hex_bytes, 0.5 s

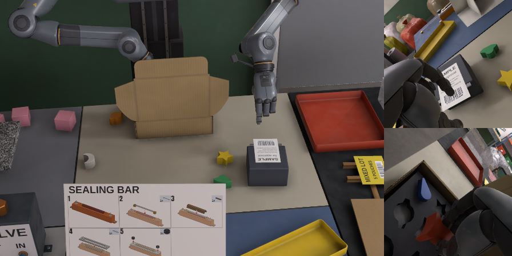R -117 1128 1623, 1 98 -22, 100 1 7, 16, tips 17 31 123, 25 64 125, 6 63 124, -14 42 57. L 190 1111 1487, 0 100 1, -10 -1 100, 23, tips 17 -19 123, 26 -73 125, 6 -43 74, -13 -40 66. Base. Camera 1256, -1 61 79, 100 2 0

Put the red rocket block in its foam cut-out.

7829138C281C7FC899FC2800800800800800800800800800800800800800800800800800800C28800800800800800800800800800800800800800800800
